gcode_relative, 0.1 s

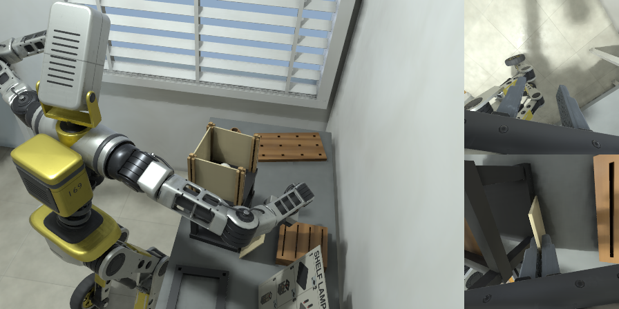R 319 -483 112, -18 44 -88, 32 -82 -47, 4. L 299 300 355, -1 0 -100, 86 -50 -1, 46. Base. Camera -444 -797 1245, 61 36 -70, 55 -83 5

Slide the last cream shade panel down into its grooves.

T1 G91 G1 X0.7 Y-2.4 Z3.3 A0.0 B0.0 C0.0 S0.3
